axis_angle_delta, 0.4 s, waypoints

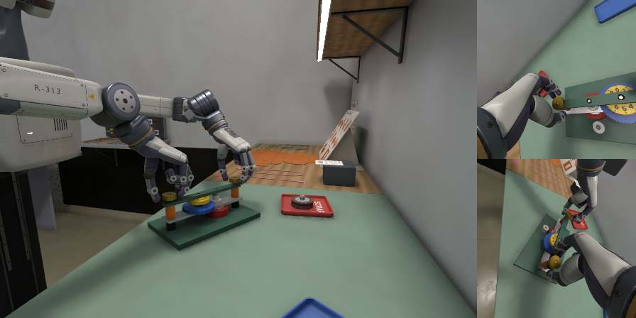R 508 -74 923, -1 -1 -100, 62 79 -1, 38, tips 15 21 124, 24 74 126, 7 73 125, -10 40 64, -21 39 58. L 626 88 923, 0 0 -100, -97 23 0, 38, tips 15 -21 124, 24 -73 126, 6 -73 126, -10 -40 64, -21 -39 59. Base. Camera 781 -603 1121, -20 96 -20, 98 20 0

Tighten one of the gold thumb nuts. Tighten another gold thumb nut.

right position: 0.1 -0.1 0.0; rotation: 0.01 -0.01 1.00 37.1; gripper: 3.1; thumb: 0.0 0.5 0.0; index: 0.0 -0.7 0.0; middle: 0.0 -0.5 0.0; ring: 0.0 0.0 0.3; little: 0.0 0.0 0.1
left position: 0.2 -0.1 0.0; rotation: 0.01 0.00 1.00 37.2; gripper: 3.1; thumb: 0.0 -0.5 0.0; index: 0.0 0.6 0.0; middle: 0.0 0.6 0.0; ring: 0.0 0.0 0.1; little: 0.0 0.0 0.0
base: 0.0 0.0 0.0
